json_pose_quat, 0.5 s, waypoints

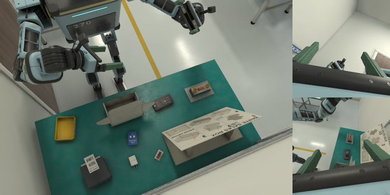R 498 2 523, -10 85 -52, 92 28 29, 110. L 470 310 584, 45 -61 65, -88 -18 44, 110. Base. Camera 956 -65 1242, -34 17 -93, 37 93 3
{"right": {"position": [0.498, 0.002, 0.523], "rotation": [0.305, -0.460, -0.739, -0.385], "gripper": 0.110}, "left": {"position": [0.470, 0.310, 0.584], "rotation": [0.636, 0.411, -0.065, 0.650], "gripper": 0.110}, "base": [0.000, 0.000, 0.000]}

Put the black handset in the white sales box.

{"left": {"position": [0.603, 0.293, 0.501], "rotation": [0.694, 0.412, 0.226, 0.546]}}
